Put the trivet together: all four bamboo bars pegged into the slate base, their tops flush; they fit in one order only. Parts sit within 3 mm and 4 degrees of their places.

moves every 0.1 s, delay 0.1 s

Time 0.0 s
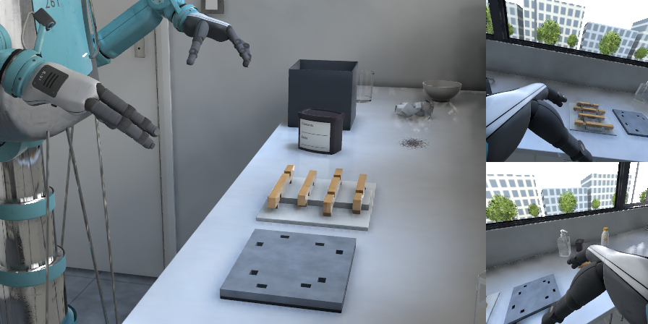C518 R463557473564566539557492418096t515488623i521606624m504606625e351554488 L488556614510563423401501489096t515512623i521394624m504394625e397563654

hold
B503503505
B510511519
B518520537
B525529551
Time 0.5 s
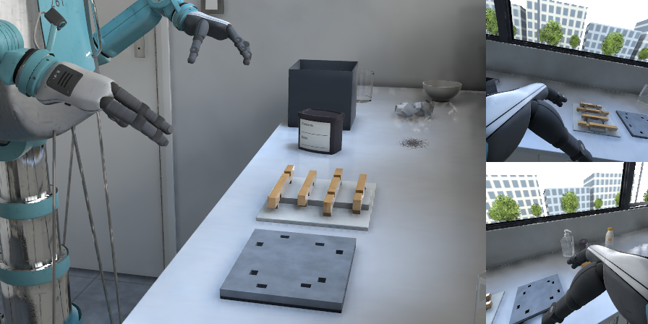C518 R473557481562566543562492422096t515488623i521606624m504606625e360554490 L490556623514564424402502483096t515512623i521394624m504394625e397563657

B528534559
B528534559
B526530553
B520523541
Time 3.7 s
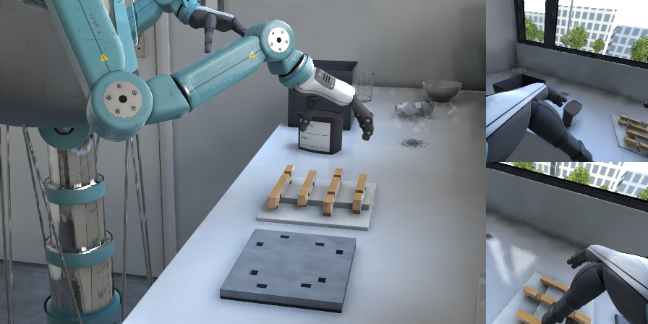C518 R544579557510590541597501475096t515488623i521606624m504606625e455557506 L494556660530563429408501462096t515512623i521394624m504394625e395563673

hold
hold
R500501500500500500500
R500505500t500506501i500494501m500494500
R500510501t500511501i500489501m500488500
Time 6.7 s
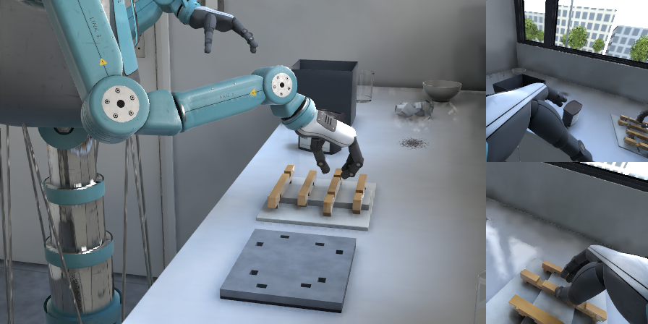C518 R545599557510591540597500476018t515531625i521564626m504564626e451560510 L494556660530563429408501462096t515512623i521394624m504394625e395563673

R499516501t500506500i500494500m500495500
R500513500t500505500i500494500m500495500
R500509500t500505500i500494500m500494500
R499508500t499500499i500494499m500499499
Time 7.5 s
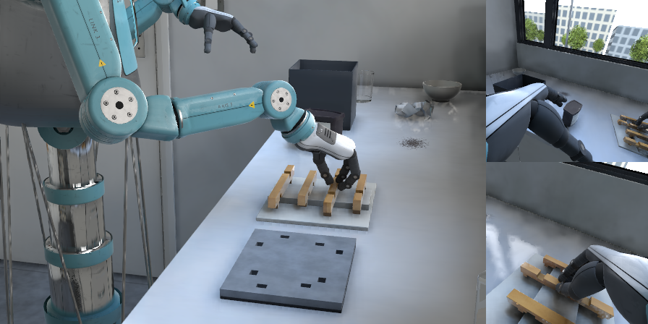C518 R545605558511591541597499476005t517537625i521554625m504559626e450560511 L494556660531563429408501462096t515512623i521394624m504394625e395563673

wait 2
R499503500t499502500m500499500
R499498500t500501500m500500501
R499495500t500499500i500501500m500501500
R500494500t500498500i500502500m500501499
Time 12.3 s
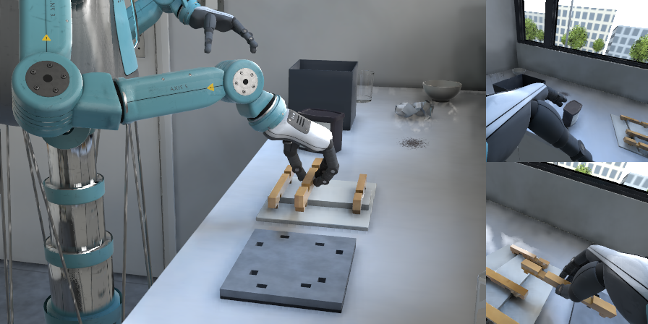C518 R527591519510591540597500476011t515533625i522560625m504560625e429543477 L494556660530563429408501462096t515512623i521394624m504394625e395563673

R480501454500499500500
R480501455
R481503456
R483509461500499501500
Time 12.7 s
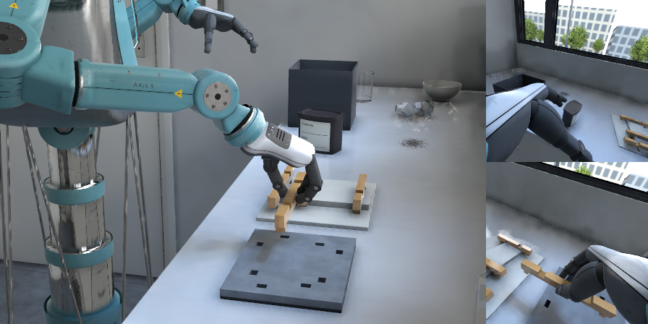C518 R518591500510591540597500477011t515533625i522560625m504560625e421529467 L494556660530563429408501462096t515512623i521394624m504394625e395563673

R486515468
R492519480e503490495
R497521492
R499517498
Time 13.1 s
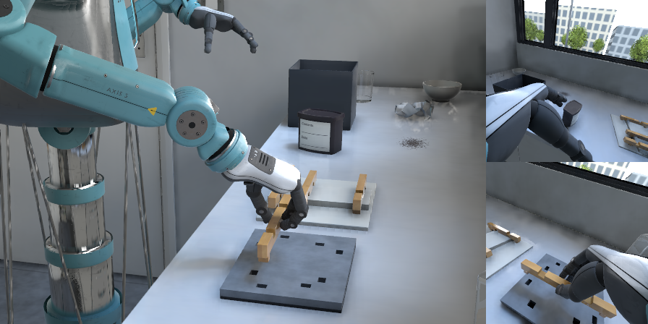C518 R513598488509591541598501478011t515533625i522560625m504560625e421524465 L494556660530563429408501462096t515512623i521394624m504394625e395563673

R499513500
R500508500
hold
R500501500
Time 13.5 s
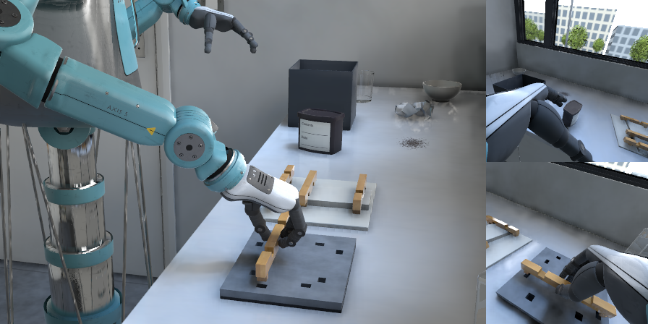C518 R513603488509591541598501478011t515533625i522560625m504560625e422526466 L494556660530563429408501462096t515512623i521394624m504394625e395563673

hold
hold
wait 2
R500503501
R500506502499500501500
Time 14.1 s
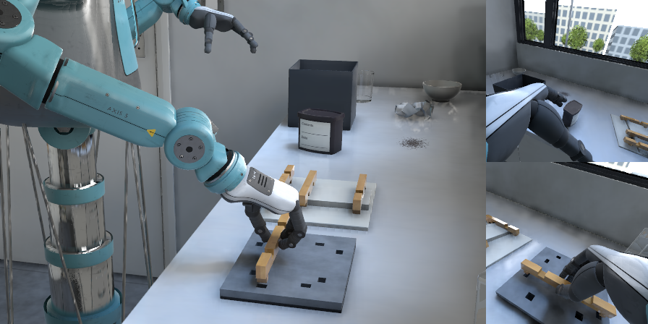C518 R513603488509591541598501478011t515533625i522560625m504560625e422526466 L494556660530563429408501462096t515512623i521394624m504394625e395563673

R500507501
R500506500
hold
R500501500
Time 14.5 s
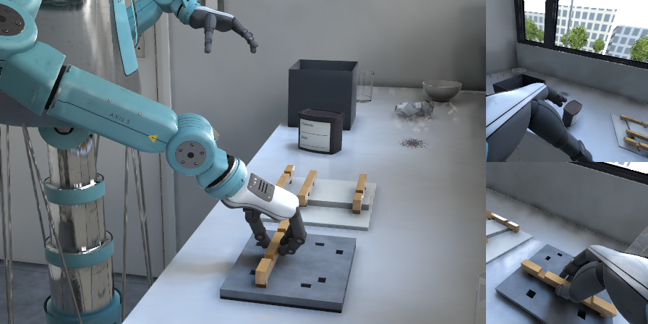C518 R513606488508591540598501478011t515533625i522560625m504560625e422528467 L494556660530563429408501462096t515512623i521394624m504394625e395563673

hold
hold
hold
R500502500
R500505500
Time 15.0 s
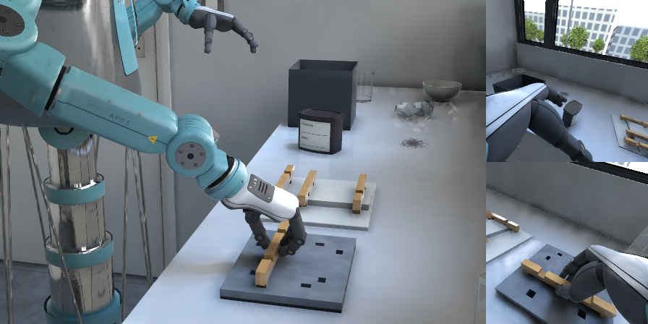C518 R513606488508591540598501478011t515533625i522560625m504560625e422528467 L494556660530563429408501462096t515512623i521394624m504394625e395563673

R500505500
R500503500
hold
hold
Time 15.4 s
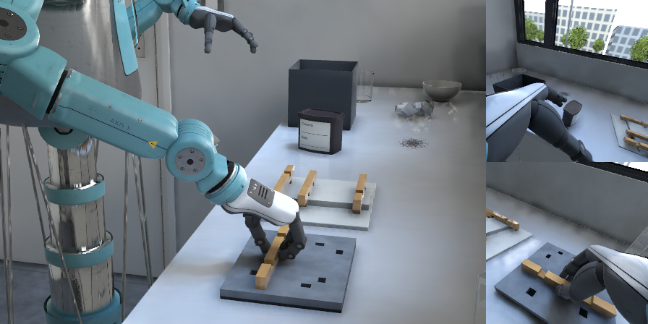C518 R513608488508591540598501478011t515533625i522560625m504560625e423529467 L494556660530563429408501462096t515512623i521394624m504394625e395563673

Ri500499500
R500499500t500501500m500499500
Rt500499500i500501500m500501500
R500497500t500498500i500501500m500502500
R500488500t500498500i500502500m500503500
R501478502t500497500i500503500m500503500
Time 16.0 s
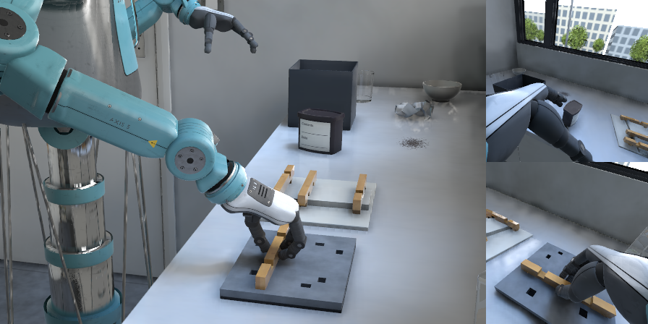C518 R513606488508591540598501478014t515532625i522561626m504561625e422528467 L494556660530563429408501462096t515512623i521394624m504394625e395563673

R506471511496499501500t500496500i500504500m500504500
R512470521492499502500
R520478532488500502500
R527489541485501503500
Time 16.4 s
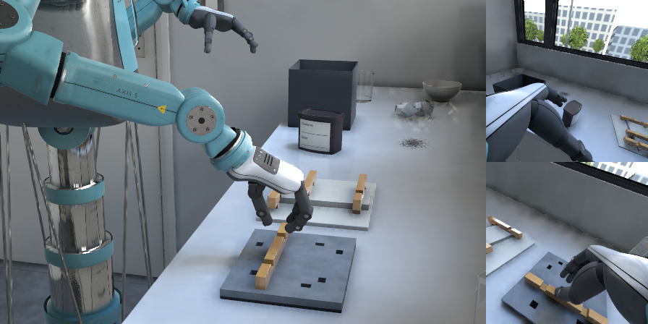C518 R517595494506595532598501479022t515528625i522565626m504565625e424530468 L494556660530563429408501462096t515512623i521394624m504394625e395563673

R531495546484501503500t500500499
R531498547484501503500
R530499548484500503500t500501500
R530499548484500503500
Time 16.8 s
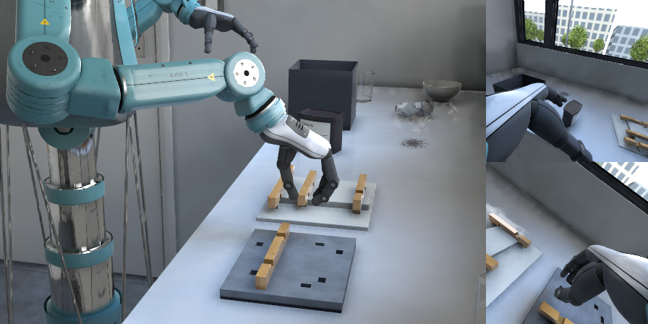C518 R529593513501600510597501477022t515528624i522565626m504565625e442546483 L494556660530563429408501462096t515512623i521394624m504394625e395563673

R530499548484500503500
R530500548484500503500
R530500547484500503500
R530500547484500503500
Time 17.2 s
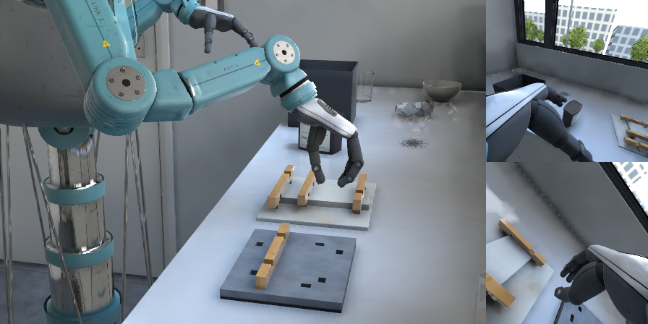C518 R542593533496599486597501476021t515529625i522565626m504565625e463552506 L494556660530563429408501462096t515512623i521394624m504394625e395563673

R529501545485500503500
R526503542486500503500
R520507533489500502500
R513510522492500501500
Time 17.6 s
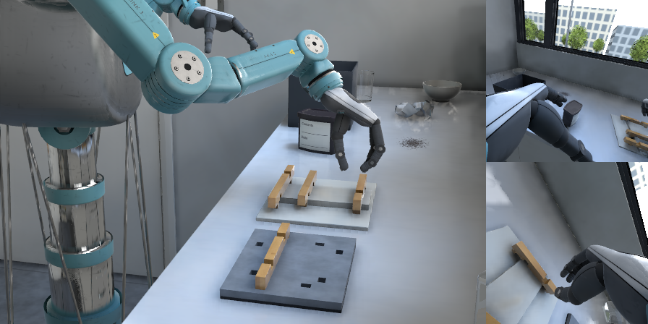C518 R554594551491593464597500476021t515529625i522565626m504565625e478547530 L494556660530563429408501462096t515512623i521394624m504394625e395563673

R506513510496500501500
R502512503
R500509500500500500500
hold
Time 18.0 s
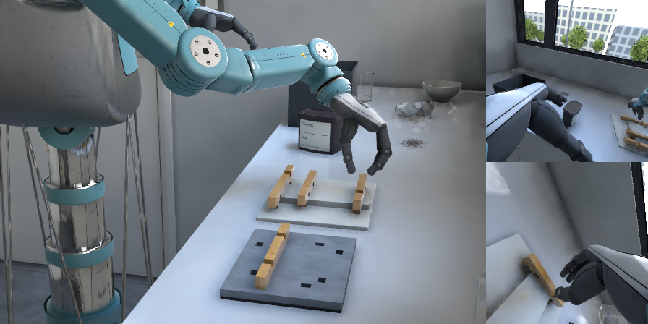C518 R557598555489591459597500476021t515529625i522565626m504565625e480545536 L494556660530563429408501462096t515512623i521394624m504394625e395563673

R500502500
hold
hold
hold
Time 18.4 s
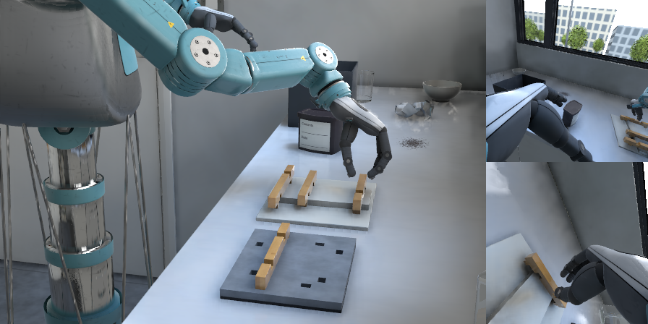C518 R557599555490591459597500476021t515529625i522565626m504565625e480545536 L494556660530563429408501462096t515512623i521394624m504394625e395563673

R500509500
R500517500
R500518501
R500514501
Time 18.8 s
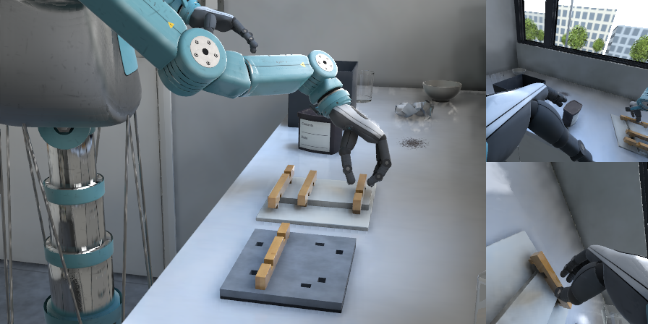C518 R557605555490591459597500476021t515529625i522565626m504565625e480546538 L494556660530563429408501462096t515512623i521394624m504394625e395563673

R500509500
R500504500
hold
hold
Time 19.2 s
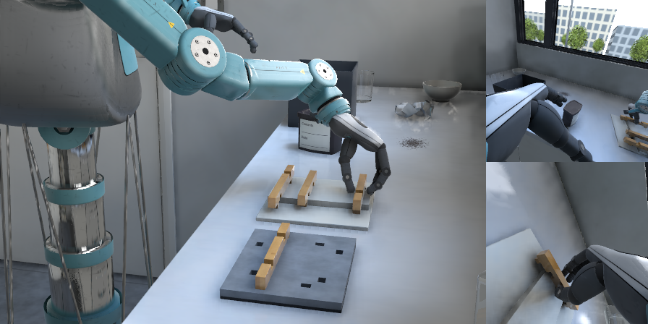C518 R557607555490591459597500476021t515529625i522565626m504565625e479546539 L494556660530563429408501462096t515512623i521394624m504394625e395563673

Rt500504500i499497500m500497500
Rt500506500i499494500m500495500
hold
Rt500506500i500494500m500495500
Rt500501500i500499500m500495500
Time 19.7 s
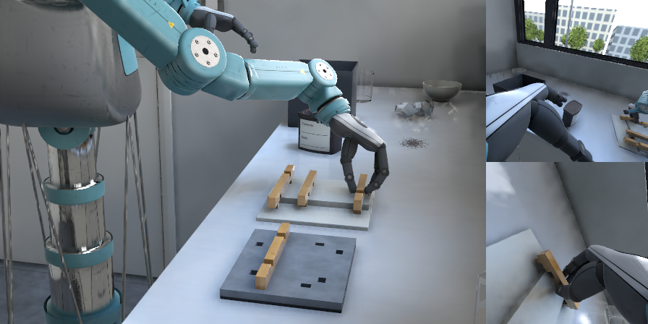C518 R557607555490591459597500476012t515533625i521560626m504561625e479546539 L494556660530563429408501462096t515512623i521394624m504394625e395563673

Rm500497500
Rt501504498i500497498m500500499
Ri500496499
Ri500497499
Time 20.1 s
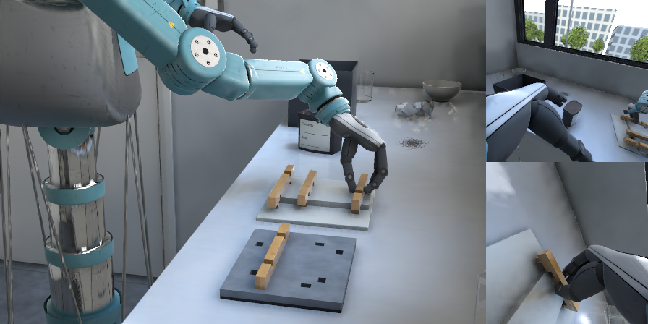C518 R557607555490591459597500476011t515533625i521559625m504560625e479546539 L494556660530563429408501462096t515512623i521394624m504394625e395563673

Rt500504499
hold
hold
R500489500
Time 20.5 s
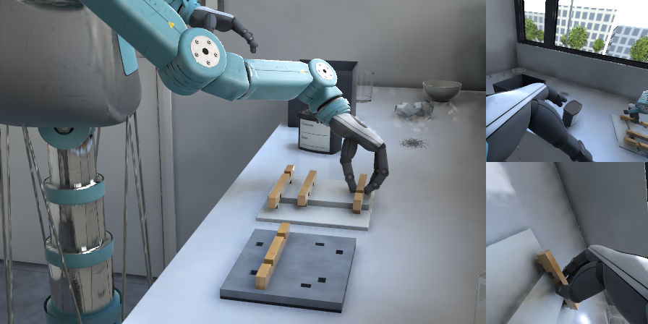C518 R557607555490591459597500476011t515534624i521559626m504560625e479546539 L494556660530563429408501462096t515512623i521394624m504394625e395563673

R499478499500499500500
R498474497500495500500
R496475494500491500500e498503474
R492478487500487500500
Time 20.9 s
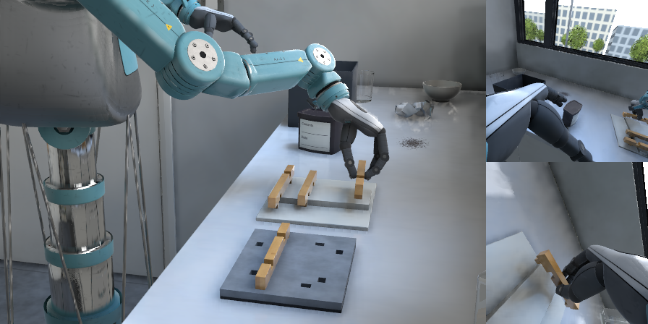C518 R556597554493591459599500483011t515534624i521559626m504561625e478547531 L494556660530563429408501462096t515512623i521394624m504394625e395563673

R488484481500484500500
R485490477500482500500
R484494476500481500500
R484497475500481500500
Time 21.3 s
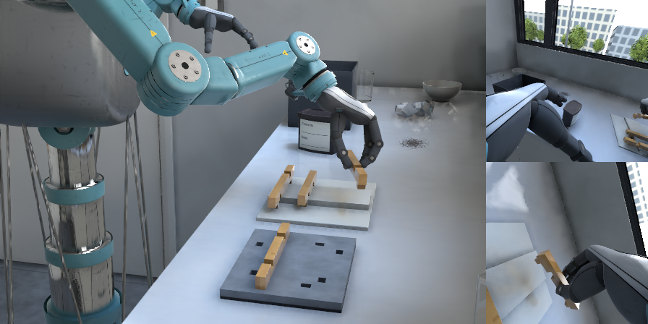C518 R550592544504591458600499509011t515534624i521559626m504561625e471549512 L494556660530563429408501462096t515512623i521394624m504394625e395563673

R484499474500481500500
R484500474500481500500
R484500474500481500500
R484500474500481501500
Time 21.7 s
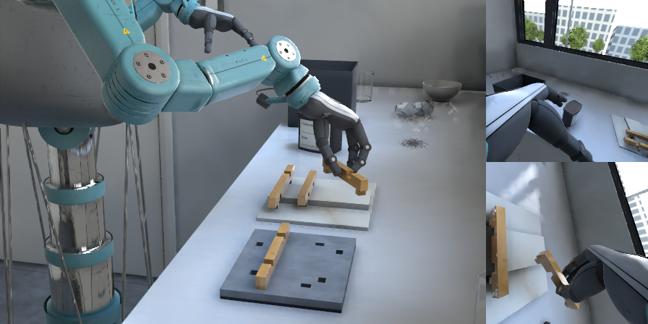C518 R544592533517591461593499537011t515534624i521559626m504561625e461545492 L494556660530563429408501462096t515512623i521394624m504394625e395563673

R484500474500481501500
R484500473500481500500
R484500473500481500500
R484500474500481500500
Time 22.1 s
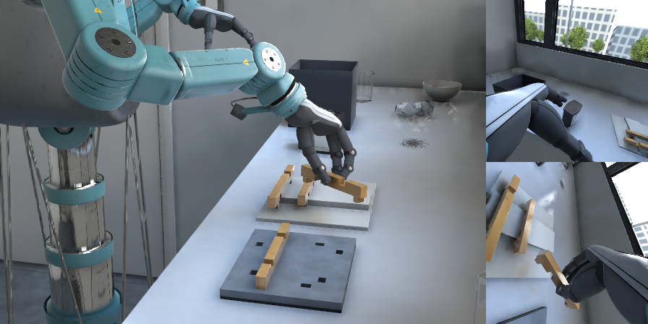C518 R537591522527590467578500562011t515534624i521559626m504561625e452534476 L494556660530563429408501462096t515512623i521394624m504394625e395563673

R484501474501481500500
R484501474501481501500
R484500474500482501500
R486500476500484500500
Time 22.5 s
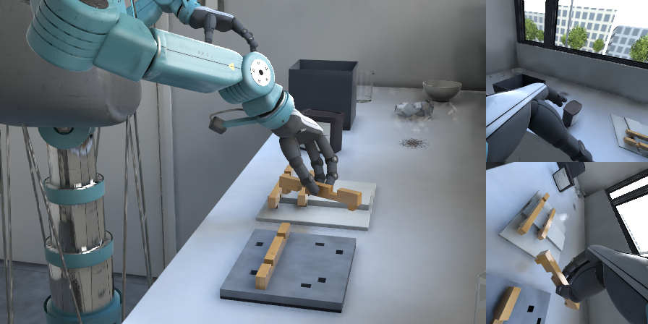C518 R530592512535591476558500582011t515534624i521559626m504561625e447518465 L494556660530563429408501462096t515512623i521394624m504394625e395563673

R488501480501485500500
R490502481500487500500
R491503482500488500500
R490504484500488501500
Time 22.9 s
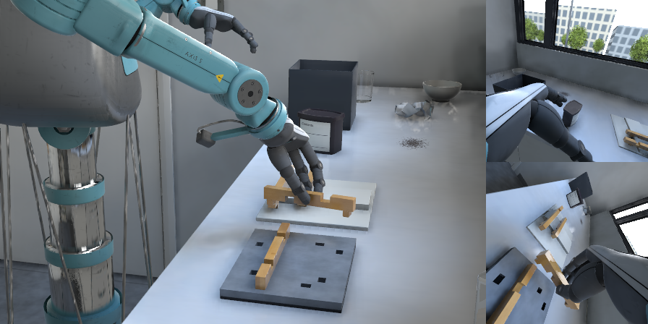C518 R525593503539591484540499592011t515534624i521559626m504561625e445509462 L494556660530563429408501462096t515512623i521394624m504394625e395563673

R491505486500488500500
R493509489500489500500
R496512493500491500500
R498513497501494500500
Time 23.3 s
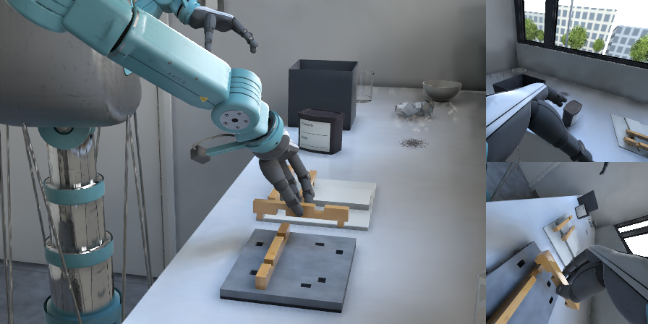C518 R522596498541591490526499597011t515534624i521559626m504561625e444510462 L494556660530563429408501462096t515512623i521394624m504394625e395563673

R499511499
R500507500500500500500
R500503501
hold
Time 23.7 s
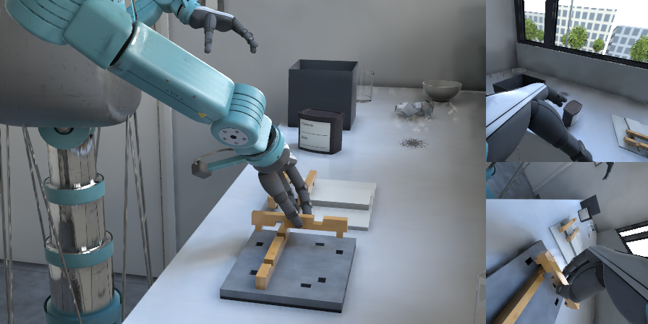C518 R522599498541591491524499597011t515534624i521559626m504561625e444513463 L494556660530563429408501462096t515512623i521394624m504394625e395563673

R500500500
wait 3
R501506500501501500500
R501511500503502500500
R501510501
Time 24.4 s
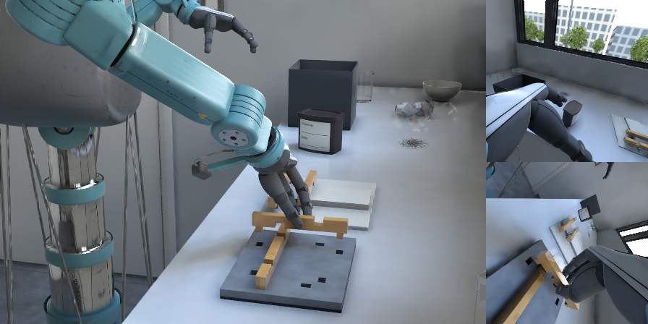C518 R523601498541591492525498597011t515534624i521559626m504561625e444516464 L494556660530563429408501462096t515512623i521394624m504394625e395563673

R501505500
R499503500
R498502499
hold
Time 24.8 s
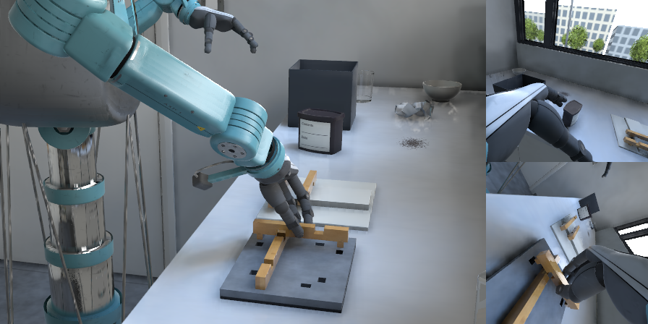C518 R523603498541591493525496597011t515534624i521559626m504561625e444517464 L494556660530563429408501462096t515512623i521394624m504394625e395563673

R500501500
hold
hold
hold
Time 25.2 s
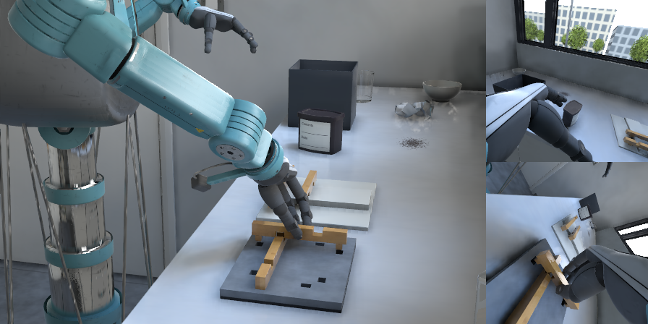C518 R522604498541591493525496597011t515534624i521559626m504561625e444517464 L494556660530563429408501462096t515512623i521394624m504394625e395563673

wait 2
R500503500
R500505500501500499500
R501505501
hold
R500501501
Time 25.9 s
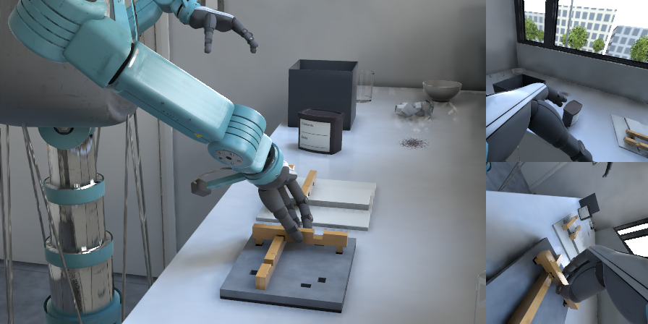C518 R523605498542591494525495597011t515534624i521559625m504561625e444519465 L494556660530563429408501462096t515512623i521394624m504394625e395563673

R498501500
hold
R499500499
R501500499
